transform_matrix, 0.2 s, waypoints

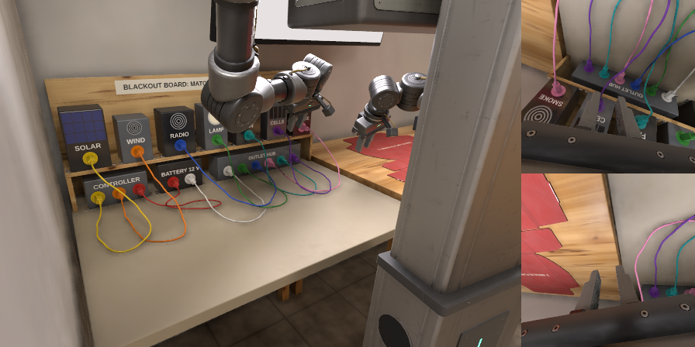R 429 -283 131, 44 -18 -88, -14 95 -26, 25. L 519 -75 195, 55 -7 -83, -14 97 -18, 25. Base. Camera -355 434 437, 84 -38 -38, -40 -92 2
right matrix: -0.888 -0.142 0.437 0.429 -0.239 0.955 -0.176 -0.283 -0.392 -0.261 -0.882 0.131; gripper: 0.025
left matrix: -0.823 -0.144 0.549 0.519 -0.219 0.973 -0.073 -0.075 -0.524 -0.181 -0.833 0.195; gripper: 0.025
base: 0.000 0.000 0.000

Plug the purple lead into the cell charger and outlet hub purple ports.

right matrix: -0.888 -0.142 0.436 0.430 -0.239 0.955 -0.175 -0.284 -0.392 -0.260 -0.883 0.130
left matrix: -0.829 -0.146 0.540 0.520 -0.215 0.974 -0.067 -0.075 -0.516 -0.172 -0.839 0.194
